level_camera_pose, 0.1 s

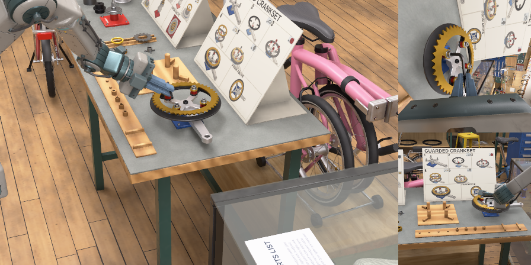R -72 871 1559, 84 52 13, 51 -86 9, 5. Base. Camera 985, 1 54 84, 100 -1 0
R482718640584552513551414509005 B500500500

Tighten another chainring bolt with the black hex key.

R479718640585552499552415500000
